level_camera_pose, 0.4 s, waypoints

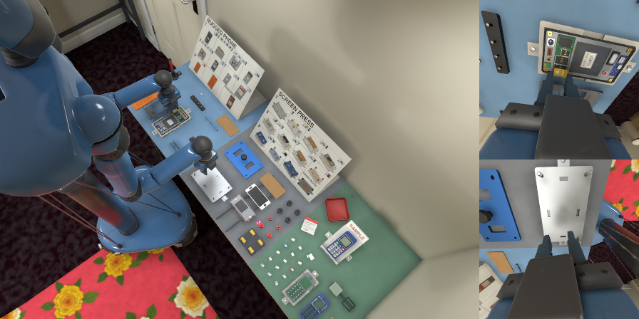R -136 1315 532, 0 100 0, -67 0 -74, 34. L -325 1368 876, 0 100 0, -79 0 -62, 25. Base. Camera 1407, 0 92 40, 100 0 0
R466829383500600500433500426034 L419842469500600500421500438025 B500500500

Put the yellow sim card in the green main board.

L419845468487598516422500438023
